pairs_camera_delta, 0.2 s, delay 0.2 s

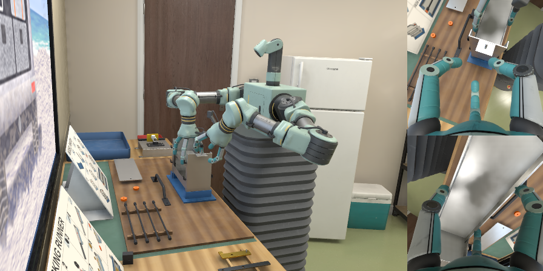R -66 90 1548, -1 97 26, -95 8 -31, 131, tips 0 -62 154, 66 45 144, -64 45 144. L 12 61 1331, -43 59 68, 47 -49 73, 56, tips 0 36 146, 31 -18 146, -31 -18 147. Base. Camera 611, 4 -97 -23

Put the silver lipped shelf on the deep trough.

R: position x=+0 y=+14 z=+3 rotation rx=-0.1 ry=-0.1 rz=+0.0 grip=-15 thumb thumb_x=+0 thumb_y=+21 thumb_z=+1 index index_x=+0 index_y=-9 index_z=+2 middle middle_x=+2 middle_y=-11 middle_z=+3 | L: position x=+0 y=+1 z=+0 rotation rx=+0.0 ry=+0.1 rz=+0.0 grip=+1 thumb thumb_x=+0 thumb_y=+0 thumb_z=+0 index index_x=+0 index_y=+0 index_z=+0 middle middle_x=+0 middle_y=+0 middle_z=+0 | base forward=+0 left=+0 turn_left=+0.0
